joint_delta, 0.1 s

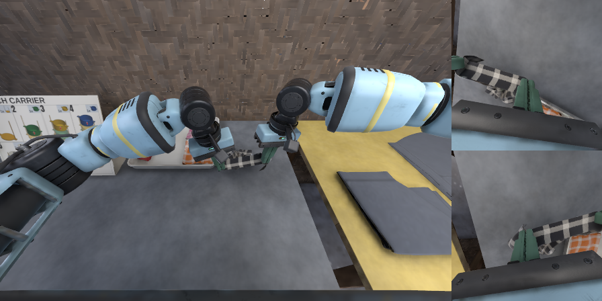R joints 130 33 -105 97 105 -75 48, 519 -130 937, -2 13 -99, -22 97 13, 2. L joints 104 21 -72 100 80 -92 89, 490 16 937, 5 -21 -98, -21 95 -22, 2. Torso joints 399. Base. Head 0 46. Camera 198 0 1304, 70 0 -72, 0 -100 0

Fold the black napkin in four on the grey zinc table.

R526512512506531487518499 L526487520481528458478498 B500500500
